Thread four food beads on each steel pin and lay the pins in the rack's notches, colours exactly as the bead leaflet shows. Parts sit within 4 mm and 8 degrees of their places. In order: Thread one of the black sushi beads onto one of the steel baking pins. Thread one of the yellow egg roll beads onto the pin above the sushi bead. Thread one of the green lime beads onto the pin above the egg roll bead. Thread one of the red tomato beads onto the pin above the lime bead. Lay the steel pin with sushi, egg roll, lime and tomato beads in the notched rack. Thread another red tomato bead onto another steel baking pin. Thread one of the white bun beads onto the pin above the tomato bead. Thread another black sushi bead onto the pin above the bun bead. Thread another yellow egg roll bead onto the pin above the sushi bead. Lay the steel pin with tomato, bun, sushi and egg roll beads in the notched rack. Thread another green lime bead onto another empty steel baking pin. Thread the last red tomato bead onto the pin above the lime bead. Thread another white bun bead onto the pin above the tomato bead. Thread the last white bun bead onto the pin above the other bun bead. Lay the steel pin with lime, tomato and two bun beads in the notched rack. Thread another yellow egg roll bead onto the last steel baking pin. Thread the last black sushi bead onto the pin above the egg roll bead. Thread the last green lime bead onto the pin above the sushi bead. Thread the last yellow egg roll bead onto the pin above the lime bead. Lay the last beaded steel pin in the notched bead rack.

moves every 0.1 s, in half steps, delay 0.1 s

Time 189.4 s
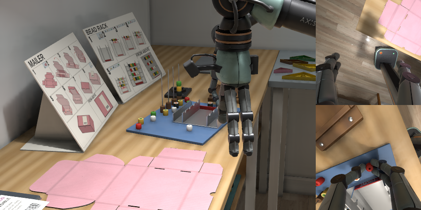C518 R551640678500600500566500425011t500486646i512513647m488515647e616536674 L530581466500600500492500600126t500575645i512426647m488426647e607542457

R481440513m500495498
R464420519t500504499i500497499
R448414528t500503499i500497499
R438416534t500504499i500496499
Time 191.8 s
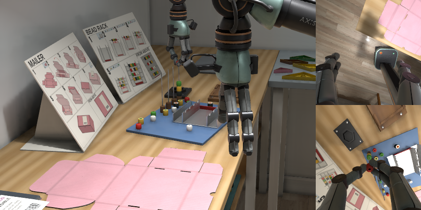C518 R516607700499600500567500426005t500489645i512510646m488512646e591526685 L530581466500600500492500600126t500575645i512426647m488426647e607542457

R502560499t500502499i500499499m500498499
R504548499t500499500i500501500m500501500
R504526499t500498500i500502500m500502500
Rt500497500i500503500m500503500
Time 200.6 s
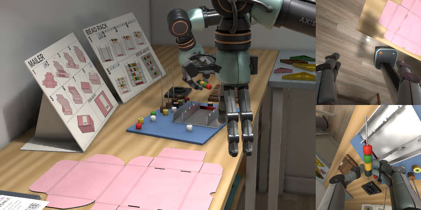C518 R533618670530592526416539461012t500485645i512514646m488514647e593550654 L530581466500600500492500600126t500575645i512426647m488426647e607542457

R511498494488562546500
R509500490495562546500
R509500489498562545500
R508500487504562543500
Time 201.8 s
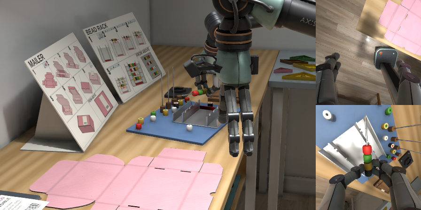C518 R536621656488593534448465578012t500485645i512514646m488514647e620550647 L530581466500600500492500600126t500575645i512426647m488426647e607542457

R498508463476570491500
R497508467468568494500
R499508473465564497500
R497510473461562498500
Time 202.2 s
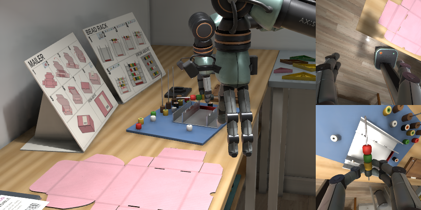C518 R535623647510598516499484599012t500485645i512514646m488514647e609553645 L530581466500600500492500600126t500575645i512426647m488426647e607542457

R495512474460560499500
R495514479466550499500
R497516484477534500500
R497510491487518500500
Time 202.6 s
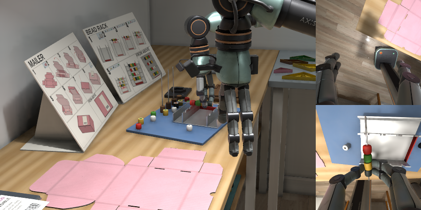C518 R535626641512598486538509592012t500485645i512514646m488514647e605550654 L530581466500600500492500600126t500575645i512426647m488426647e607542457

hold
R502498499498500501500
hold
hold
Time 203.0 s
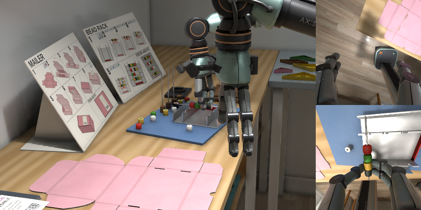C518 R534627640511598482543512590012t500485645i512514646m488514647e605550655 L530581466500600500492500600126t500575645i512426647m488426647e607542457

hold
hold
R503500501
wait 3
R502506499499500496500t500506498i500495498m500494498
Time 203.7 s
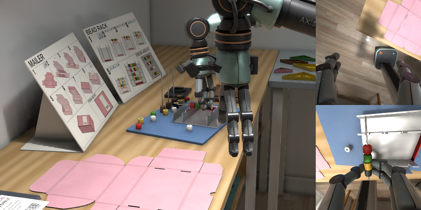C518 R534627640511598482542512590012t500485645i512514646m488514647e605550655 L530581466500600500492500600126t500575645i512426647m488426647e607542457

R502514499497502492500t500505498i500496498m500495498
R498514501493502486500t500504499i500497499m500496499
R496510501490500482500t500503499i500498499
R496508501491500486500m500497499
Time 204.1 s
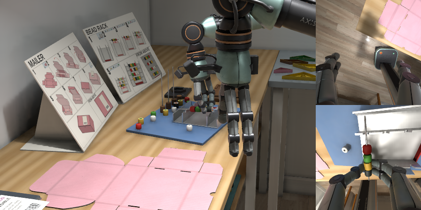C518 R534630640517596479544512589012t500485645i512514646m488514647e601551654 L530581466500600500492500600126t500575645i512426647m488426647e607542457

R496504501495500491500
R495502504498500494500t500503499i500498500
R492502507
R489502506
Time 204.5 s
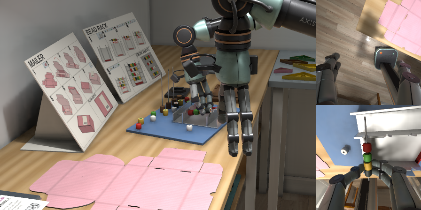C518 R533631640525594474545512589013t500484645i512514646m488514647e594551653 L530581466500600500492500600126t500575645i512426647m488426647e607542457

R491502505501500502500i500498499
R493504504503500508500m500497499
R495508504506500511500
R499506503505500509500t500502499
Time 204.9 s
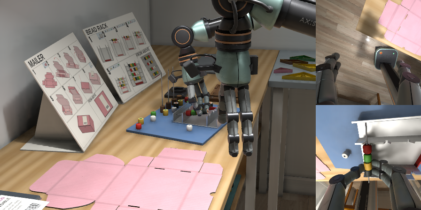C518 R531633641522595476545512589013t500484645i512514646m488514647e593551652 L530581466500600500492500600126t500575645i512426647m488426647e607542457

hold
hold
hold
hold
R504502499506500511500t500506498i500497499m500495498
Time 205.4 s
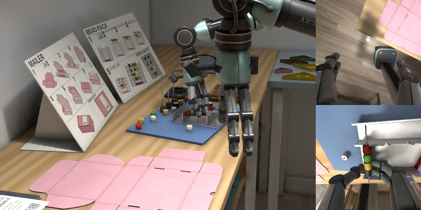C518 R530633641519596477544512589013t500484645i512514646m488514647e594551652 L530581466500600500492500600126t500575645i512426647m488426647e607542457

R508506497510502522500t500509497i500495498m500493498
R509506497510502524500i500494498
R509506497509500520500t500506498i500496499m500495499
R506506498506500511500t500502499i500499499m500498499
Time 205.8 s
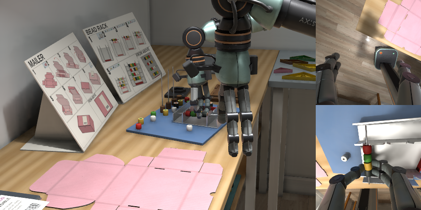C518 R531635641507598483543512589012t500485645i512514646m488514647e602551652 L530581466500600500492500600126t500575645i512426647m488426647e607542457

R503504501502500506500t500499500i500501500m500501500
Rt500497500i500502500m500502500
Rt500497500i500503500m500503500
Ri500502500
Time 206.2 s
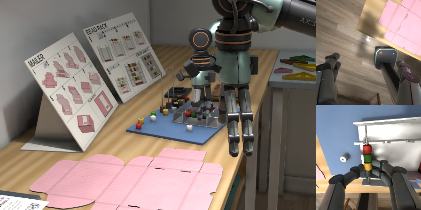C518 R531636641502599485542512590014t500484645i512515646m488515647e605551652 L530581466500600500492500600126t500575645i512426647m488426647e607542457

Rm500503499
hold
R502498499
hold
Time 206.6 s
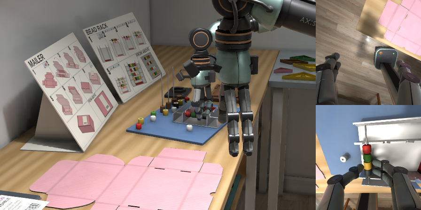C518 R531636641502599485542513590019t500481645i512517646m488518646e605551652 L530581466500600500492500600126t500575645i512426647m488426647e607542457

hold
R500472513
R500448530502500499500t500504499i500498500m500497500
R495454565504496501500t500501500i500499500m500498500
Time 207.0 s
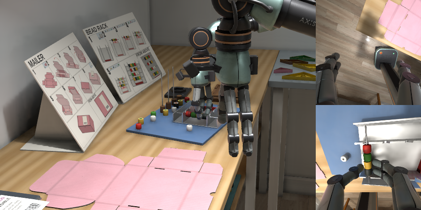C518 R531633642502599485543513590020t500481645i512517646m488519646e606550654 L530581466500600500492500600126t500575645i512426647m488426647e607542457

R487472597505494502500t500504499i500498500m500497500
R483486611505492502500t500499500i500500501m500499500
R482490614505492502500
R483492611507494502500i500501500m500501500
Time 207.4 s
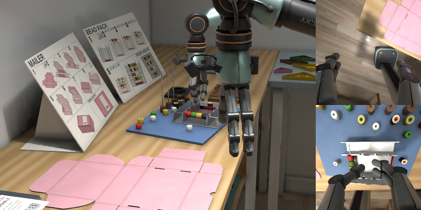C518 R529627660501599489539510592015t500484645i512516646m488516646e603543668 L530581466500600500492500600126t500575645i512426647m488426647e607542457

R486494608507494502500
R487500610508492504500
R487508604506494504500
R489520580505496502500
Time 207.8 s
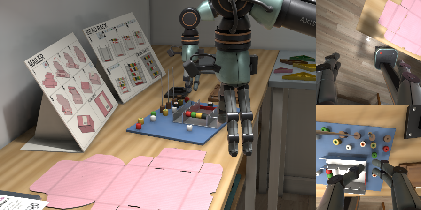C518 R525626685500600494534506594017t500482645i512517646m488517646e597536676 L530581466500600500492500600126t500575645i512426647m488426647e607542457

R494528544505496502500
R498520518
hold
hold
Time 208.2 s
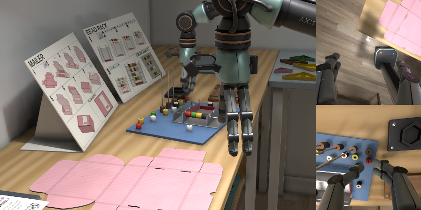C518 R523631697499600496531504595018t500482645i512517646m488517646e591536676 L530581466500600500492500600126t500575645i512426647m488426647e607542457

hold
hold
hold
hold
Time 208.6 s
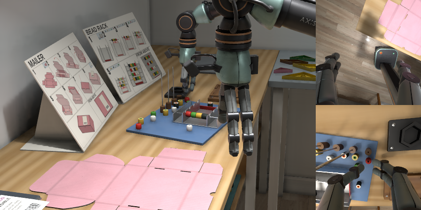C518 R523631697499600497531504595018t500482645i512517646m488517646e591536675 L530581466500600500492500600126t500575645i512426647m488426647e607542457

hold
hold
R501522496500502500500
R500546494500504500500t500503500i500496500m500496500
R500544494t500504500
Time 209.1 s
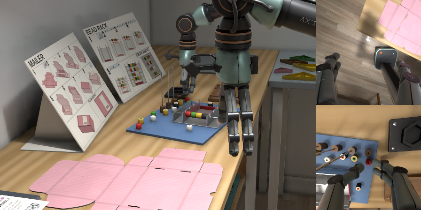C518 R523633697499600497532504595018t500482645i512517646m488517646e590537674 L530581466500600500492500600126t500575645i512426647m488426647e607542457

R499524498500502500500i500496500m500496500
R502510499t500504500i500495500m500496500
Rt500504500m500496500
Rt500501500i500499500m500499500
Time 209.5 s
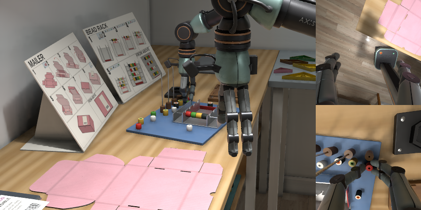C518 R522640696499600496533504594009t500486645i512512647m488513647e585540670 L530581466500600500492500600126t500575645i512426647m488426647e607542457

R504494501t500504498i500498498m500498498
R503470501500498500500t500507497i500495498m500495498
R498442501500492500500t500508496i500494497
R493418498502478499500t500507497m500494498
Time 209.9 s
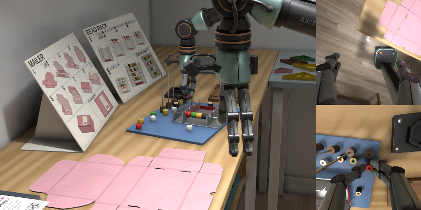C518 R523637696499600496533504594008t500487645i512512646m488512646e587539672 L530581466500600500492500600126t500575645i512426647m488426647e607542457

R489404493502462499500i500494498
R483400487502454499500m500493498
R478400484502452499500
R473402482502452499500
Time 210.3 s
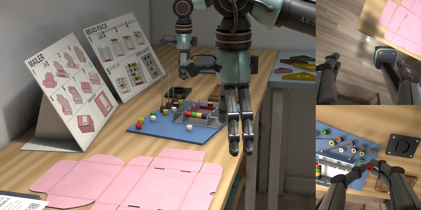C518 R519615694500600498504502600007t500488644i512512646m488512646e593531681 L530581466500600500492500600126t500575645i512426647m488426647e607542457

R473410482502454499500
R478436484500464500500
R483464487500476500500
R493484492500488500500
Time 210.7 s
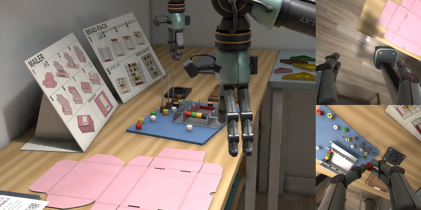C518 R514600691500600500476500597007t500487645i512512646m488512647e592524687 L530581466500600500492500600126t500575645i512426647m488426647e607542457

hold
hold
hold
R494518496
R487536492
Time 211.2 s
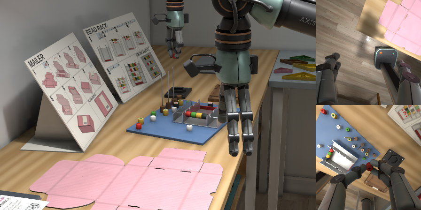C518 R513598690500600500471500596007t500487645i512512646m488512647e591524687 L530581466500600500492500600126t500575645i512426647m488426647e607542457

R489532493
R497520497
R502516499
R504520499
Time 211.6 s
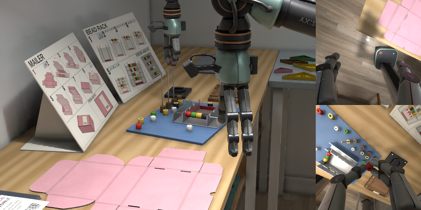C518 R511605689500600500471500596007t500487645i512512646m488512647e588530681 L530581466501600500492500600126t500575645i512426647m488426647e607542457

R504538501
R504558501
R503570501501502502500
R503570501t500505499i500495499m500495498
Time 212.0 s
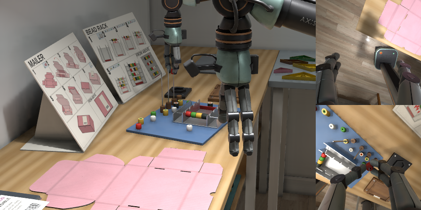C518 R511611689500600500471501596007t500487645i512512646m488512647e587535676 L530581466500600500492500600126t500575645i512426647m488426647e607542457

R503558501t500502499i500498499m500498499
R504546501t500499500i500501500m500501500
R503524501t500498500i500502500m500502500
Rt500497500i500504500m500504500
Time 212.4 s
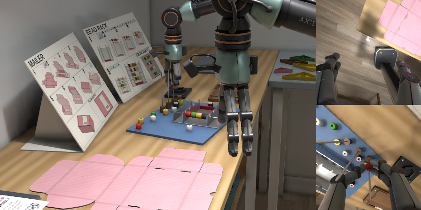C518 R511627690500600500472500596009t500486645i512512646m488512647e583539670 L530581466500600500492500600126t500575645i512426647m488426647e607542457

R502498499t500496500i500504500m500504500
hold
Ri500503500m500503500
R502492499t500499500
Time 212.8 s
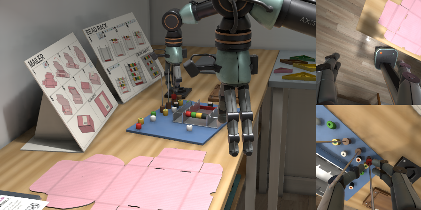C518 R511628689500600500472500596017t500482645i512516647m488516647e583540669 L530581466500600500492500600126t500575645i512426647m488426647e607542457

R502466499t500499500
R503438501m500501500
R503412501
R502398499499498498500
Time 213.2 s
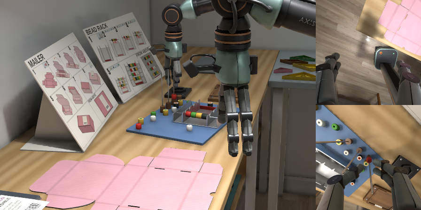C518 R511621690499600500472500596020t500481645i512518647m488518647e586538673 L530581466501600500492500600126t500575645i512426647m488426647e607542457

R503396490499494498500
R505404477500488500500
R511438446500472500500
R516480416497456499500
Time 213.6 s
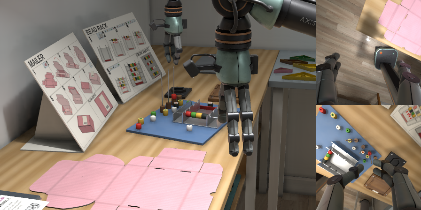C518 R511600687499600501467499594020t500481645i512518647m488518647e590528684 L530581466500600500492500600126t500575645i512426647m488426647e607542457

R520510402497448499500
R519528401500446500500
R518540405500448500500
R519546407499448498500
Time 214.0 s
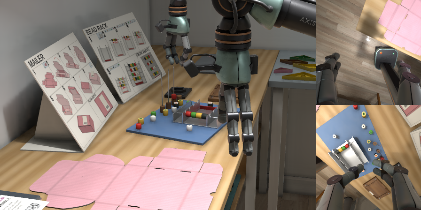C518 R515600668500600500436500577020t500481645i512518647m488518647e594535677 L530581466500600500492500600126t500575645i512426647m488426647e607542457

R518550409500448500500
R516552412500448500500
R518556416500448500500
R516560416500448500500
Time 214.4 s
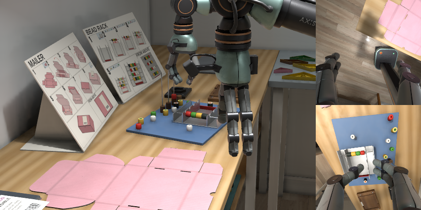C518 R518611648500600500411500546020t500481645i512518647m488518647e597549657 L530581466500600500492500600126t500575645i512426647m488426647e607542457

R516564423500448500500
R516566429500450500500
R510556450500462500500
R507542470500472500500
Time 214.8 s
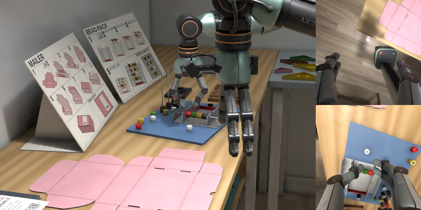C518 R521625631500600500400500510020t500481645i512518647m488518647e600556637 L530581466500600500492500600126t500575645i512426647m488426647e607542457

R504522488
R502506499501496502500
hold
hold
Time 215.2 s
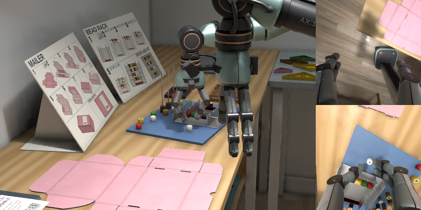C518 R522631627500600501400500496020t500481645i512518647m488518647e599556632 L530581466500600500492500600126t500575645i512426647m488426647e607542457

hold
hold
R500522500498506501500
R500546500497510499500t500503500i500496500m500495500
R503542501497508499500t500504500i500495500
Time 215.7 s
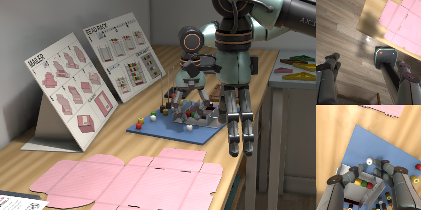C518 R522633627500600500400500498020t500481645i512518647m488518647e599556632 L530581465500600500492500600126t500575645i512426647m488426647e607542457

R503524501i500495500m500495500
R503510501t500504501i500495500m500494500
Rt500504500i500495500m500494500
Rt500502500i500495500m500494500
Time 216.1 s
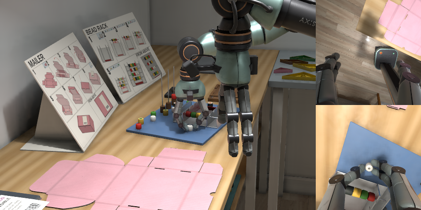C518 R522640627501600499400501502011t500485645i512513647m488513647e597556631 L530581466500600500492500600126t500575645i512426647m488426647e607542457

R501496502t500502499i500498499m500498499
R499476511500496500500t500506498i500496498m500496498
R497454522501488502500t500510496i500495497m500495497
R495448535500470500500m500494497
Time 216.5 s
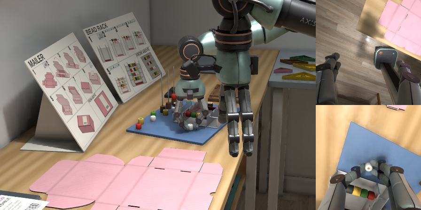C518 R522638628500600499400500500009t500485646i512511647m488511647e597556632 L530581465500600500492500600126t500575645i512426647m488426647e607542457

R495452546500452500500t500510496i500493497m500493497
R492458551500444500500
R491460554500442500500
R488462557500442500500
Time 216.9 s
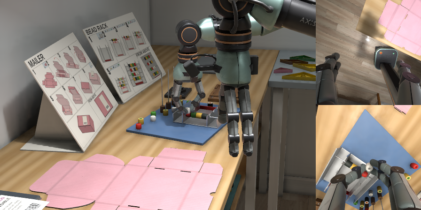C518 R520628637500600500405500470007t500487645i512511646m488511647e598555642 L530581466500600500492500600126t500575645i512426647m488426647e607542457

R490464556500442500500
R490464556500442500500
R492466556500444500500
R490468558500444500500
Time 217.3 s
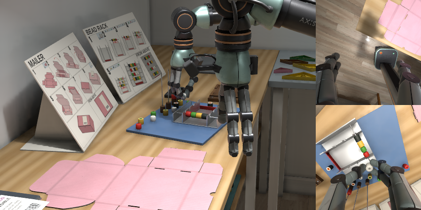C518 R517620649500600500427500432007t500487645i512511646m488511647e596550654 L530581466500600500492500600126t500575645i512426647m488426647e607542457

R490468558500444500500
R490468558500444500500
R492470556500444500500
R490468558500444500500
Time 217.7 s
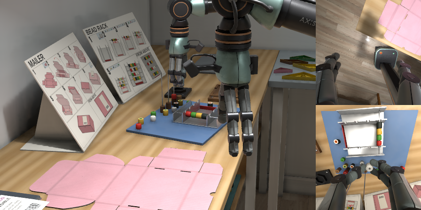C518 R515614660500600500456500410007t500487645i512511646m488511647e594544666 L530581466500600500492500600126t500575645i512426647m488426647e607542457

R490468558500444500500
R490470558500444500500
R490470558500442500500
R490470558500442500500
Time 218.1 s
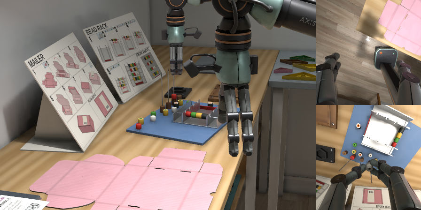C518 R513607674500600500503500400007t500487645i512511646m488511647e591537675 L530581466500600500492500600126t500575645i512426647m488426647e607542457

R490470556500444500500
R492474549501450502500
R493476542501458502500
R498486524500476500500
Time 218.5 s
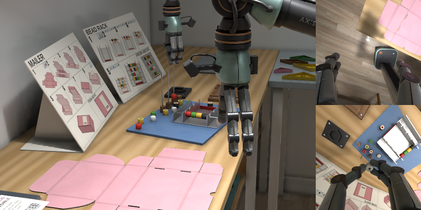C518 R510601686500600500543500409007t500487645i512511646m488511647e588530682 L530581466500600500492500600126t500575645i512426647m488426647e607542457

R501494508500492500500
hold
hold
hold
hold
